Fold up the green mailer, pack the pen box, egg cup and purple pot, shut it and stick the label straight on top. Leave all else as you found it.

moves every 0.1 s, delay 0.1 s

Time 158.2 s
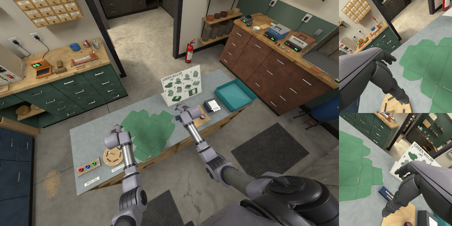C562 R523700351500600500455500589096t515488623i526605624m505606625r484606622l460602603e558650252 L414704313500600500545500411096t515512623i526395624m505394625r484394622l460398603e463642222

hold
Lt507496501i500497499m500499500
Lt537474501i501491496m500491499r500496499
Lt557443487i503475486m500478495r499486495l499495497
Lt548419466i504468477m500462483r497472485l498490493
Lt508414454i503471476m500466480r497470480l496484486
Lt484442465i502486486m500479484l496484484
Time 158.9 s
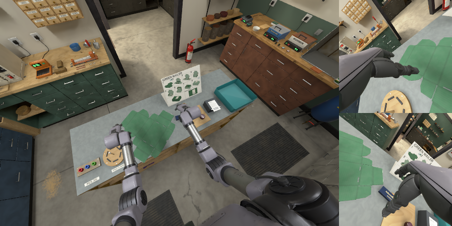C562 R523700351500600500455500589096t515488623i526605624m505606625r484606622l460602603e558650252 L414704313500600500545500411063t580441601i529367608m505361614r482371612l459391598e463642222

Lt481472484i500497497m500492492r499491492l498493493
Lt491493497i500502502m500500499l499497497
Lt494503506i499509509m500530520r501512510l500501501
Lt489510513i498517514m500585516r506557522l506526514
Lt481516516i497524517m500604473r509597494l514568507
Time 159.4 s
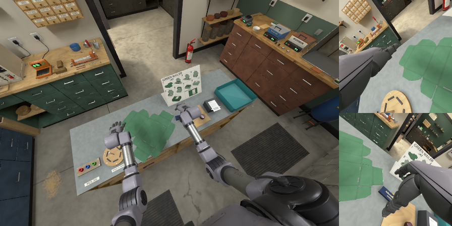C562 R523700351500600500455500589096t515488623i526605624m505606625r484606622l460602603e558650252 L414704313500600500545500411022t560403581i529364605m505369619r481367608l457383591e463642222

Lt475516511i498517511m500573443r507586452l516577470
Lt481512504i499511505r503542440l509549450
Lt491509501i500504502l502513462
Lt498509499i500504502m500500493
Lt498509496i500504502m500499495r500499496l500499496
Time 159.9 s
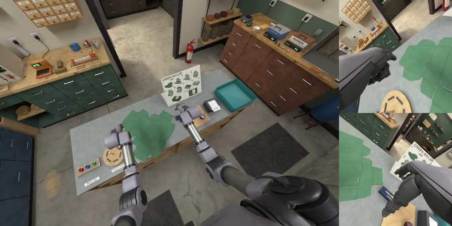C562 R523700351500600500455500589096t515488623i526605624m505606625r484606622l460602603e558650252 L414704313500600500545500411000t535410599i527386620m505461569r489463561l473464557e463642222

Lt499507499
Rr501490501l500498501 Lt499504499m500499498
Rr504458494l505476507 Lt499503499
Rr505437467l511447495
Rr503451447l512441467 Lt500501500
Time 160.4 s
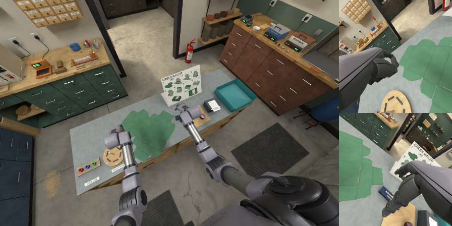C562 R523700351500600500455500589096t515488623i526605624m505606625r487574619l464585609e558650252 L414704313500600500545500411000t533421595i526390622m505460564r489462558l473464554e463642222

Rr501480455l507464454
Rl501491467
Rr500501493l499502486
Rr500500498l500501494
R502503485498499502500t500504501i500497501m500496500 L502501498500502500500
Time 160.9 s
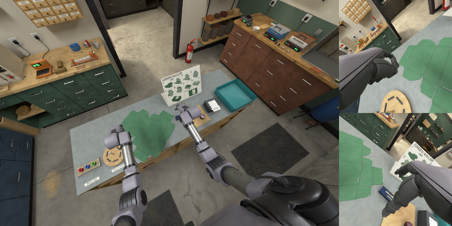C562 R523700351500600500455500589096t515488623i526605624m505606625r489540567l473538562e558650252 L414704313500600500545500411000t533422595i526390622m505460564r489462558l473464554e463642222

R504507462495497505500t500507501i499493501m500493500
R505507461495497505500t500509501i499490501m500490500 L501502497500501500500
R502503482497498503500t500510500i499490500m500490500
Rt500510500i499491500m500490500
Rt500510500i499491500m500489500 L500499501
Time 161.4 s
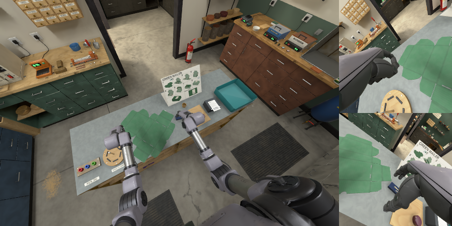C562 R524702338494600494452502588078t515500624i525593626m505594625r489540566l473537560e563652243 L414704313500600500543500410000t533422595i526390622m505460564r489462558l473464554e463643222

Rt500506500i500496500m500495500
Rt500505500i500497500m500496500
R500500500t500505500i500499500
R500501496t500501500i500500499 L500502497499502500500
R503505476497498503500t500502500m500499500 L501514482495510500500
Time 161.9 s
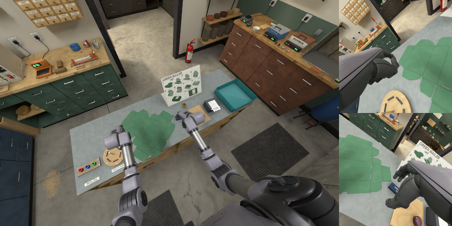C562 R524702338494600494452502588061t515510624i524586626m505585625r489540566l473537560e563652243 L414704313500600500543500410000t533422595i526390622m505460564r489462558l473464554e463643221

R505509453494496506500t500499500i500498500 L503527465491520499500
R507512442492495507500 L511531460490525498500
R505511444492495508500 L518526467493526497500
R506510445492495508500 L522521472496527496500
R506510444492495508500 L523518472498527496500
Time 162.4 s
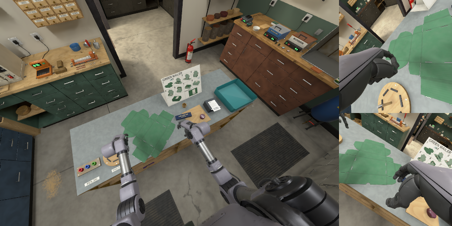C562 R526707312484597482445506583060t515509624i524584625m505585625r489540566l473537560e575651223 L420717295500599487504487401000t533422595i526390622m505460564r489462558l473464554e461647211

R506510444492495508500 L523516474501527495500
R507511444492495508500 L524514476503527495500
R506511443492495508500 L523510478505527496500
R506511444492495508500 L523508479507527495500
R505511445492495508500 L522506481509526495500
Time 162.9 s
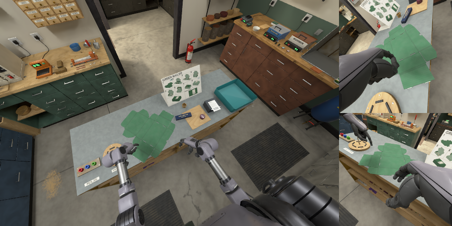C562 R528712280472590467436509576060t515509624i524584625m505585625r489540566l473537560e586645204 L433724282501600491453493412000t533422595i526390622m505460564r489462558l473464554e460650202

R505511444492495508500 L522504483510525496500
R506511444492496508500 L523501484512524496500
R506511445492496508500 L520499486513522496500
R506512444492495508500 L512500491508513497500
R505511448492495507500
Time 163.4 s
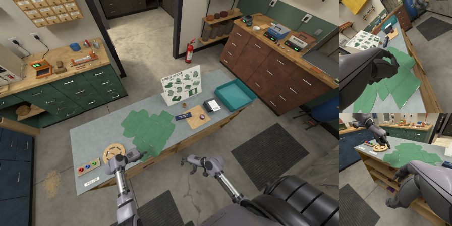C562 R530718248463579451428509569060t515509624i524584625m505585625r489540566l473537560e593636190 L444725274508599510420513441000t533422595i526390622m505460564r489462558l473464554e460652195

R503506470495497504500
L499500500500500500500
R500500500
hold
hold
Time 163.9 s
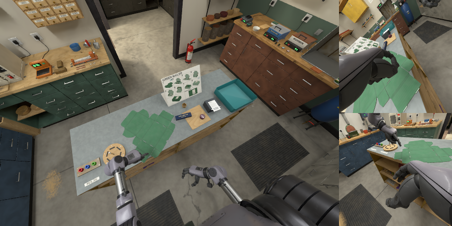C562 R531720237461574446425509566060t515509624i524584625m505585625r489540566l473537560e594635188 L445726273509599511419514442000t533422595i526390622m505460564r489462558l473464554e460652195

B505498503
B513494509
B522490516
L500499502 B531486522
B538483527
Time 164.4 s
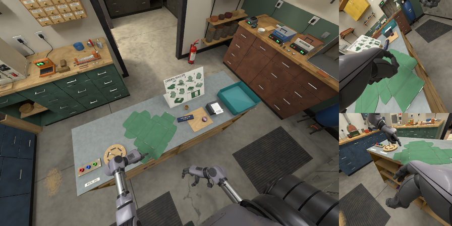C562 R530722245462574445424509564060t515509624i524584625m505585625r489540566l473537560e593637199 L442728280509599511421514440000t533422595i526390622m505460564r489462558l473464554e459654201

B545480533
B551477536
B556475539
B559474542
B562474544
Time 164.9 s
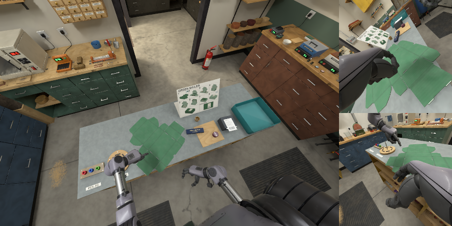C563 R531719244464574444422509562060t515509624i524584625m505585625r489540566l473537560e596634198 L443725276509599512422514438000t533422595i526390622m505460564r489462558l473464554e461651198

B562474544
B562474545
B559475542
B556476540
B550478535
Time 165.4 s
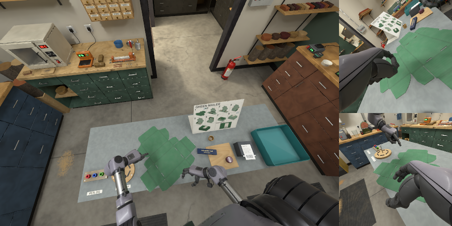C563 R530721244463574444423509563060t515509624i524584625m505585625r489540566l473537560e594636197 L442726278509599512422514439000t533422595i526390622m505460564r489462558l473464554e459653199

B544480532
B537483527
B530487522
B522491516
B513494509
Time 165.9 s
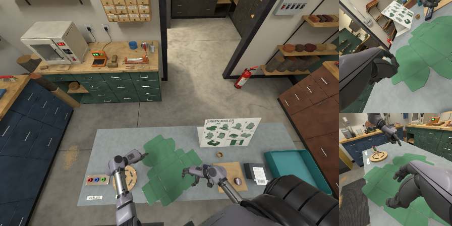C563 R531724238462574445424509565060t515509624i524584625m505585625r489540566l473537560e594638190 L444729273509599511420514441000t533422595i526390622m505460564r489462558l473464554e460655194

hold
hold
hold
hold
hold
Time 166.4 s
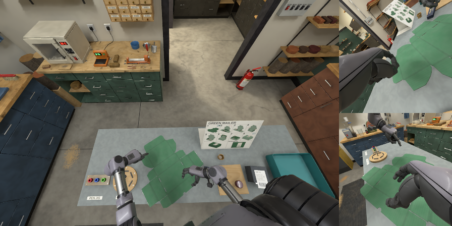C563 R534720237462574445424509565060t515509624i524584625m505585625r489540566l473537560e597634189 L447725272509599511420514441000t533422595i526390622m505460564r489462558l473464554e463651194

hold
R500501500 L500501500
R500507500e500507500 L500507500e500507500
R500515500e500515500 L500515500e500516500
R500521500e500521500 L500521500e500520500
R500524500e499522501 L500524500e499521501
R500523500e499522501 L500523500e499521501
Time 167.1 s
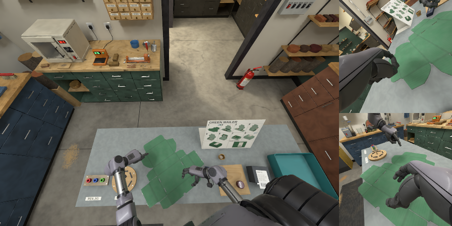C562 R534722240462574445424509565060t515509624i524584625m505585625r489540566l473537560e596638193 L446728276509599511420514441000t533422595i526390622m505460564r489462558l473464554e462654197

R500517500e501519499 L500517500e501521499
R500509500e501513498 L500509500e501515498
hold
hold
L500501500
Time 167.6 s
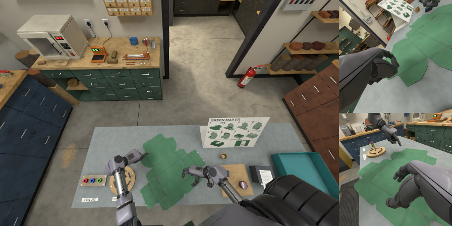C562 R531722239461574445425509565060t515509624i524584625m505585625r489540566l473537560e593636191 L444727276509599511420514442000t533422595i526390622m505460564r489462558l473464554e459653197

hold
R500501500
R501509500 L501509501
R501520500 L502521502
R501526501500501500500 L503527502500501500500
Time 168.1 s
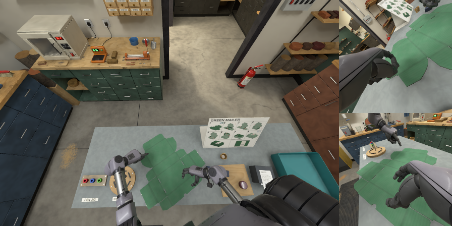C562 R531725239461574445425509566060t515509624i524584625m505585625r489540566l473537560e593638193 L444730276509599511420514442000t533422595i526390622m505460564r489462558l473464554e458653199

R502528500 L502528503
R502523500 L502523502
R501515501 L501514501
R500510500 L500510499
R500508500 L499508499
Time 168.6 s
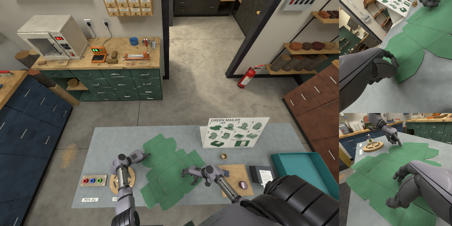C562 R532737239461574446426509566060t515509624i524584625m505585625r489540566l473537560e590642198 L445742277509599511419514443000t533422595i526390622m505460564r489462558l473464554e455652206

R498505496500501500500 L499504499500501500500
R497504490500502500500 L499502498500502500500
R495504483499503499500 L498502496500503500500
R492504478499504499500m500503502 L496501493500504500500
R491503476499504499500 L496501491499505501500
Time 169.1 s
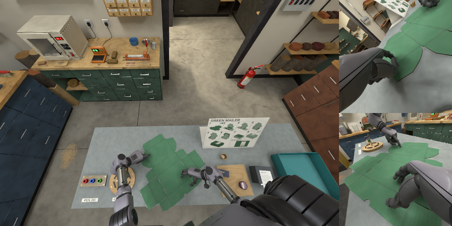C562 R529738236458574448428507569059t515509624i524584625m505583624r489540566l473537560e588641194 L445744276510599511417515446000t533422595i527388621m505460564r489462558l473464554e453651207

R491503474498504499500m500503503 L497501492499505501500
R492504478498504499500m500503503 L497501494500504500500i500503501
R493504480498503499500 L497501494500503500500
R495503484498501499500 L498500495499502501500i500504501
R498502490498500499500 L499499497
